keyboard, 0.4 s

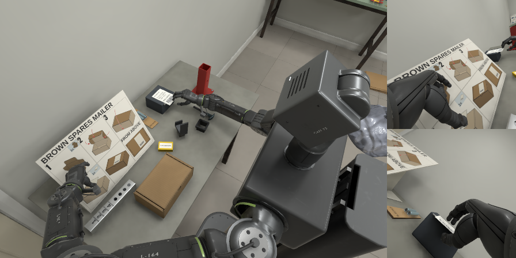R -24 893 878, -74 64 20, -62 -77 16, 26, tips 13 20 104, 20 58 105, 5 58 105, -8 34 56, -18 33 50. L -313 796 393, 17 90 40, 45 30 -84, 46, tips 13 0 104, 12 -79 106, 5 -36 62, -8 -33 56, -18 -33 50. Base. Camera 975, 6 79 61, 100 -7 0

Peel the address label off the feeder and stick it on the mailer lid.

R> a14 f1 w8 x10 thumb 0 2 0 index 0 -5 0 middle 0 -5 0 L> x1
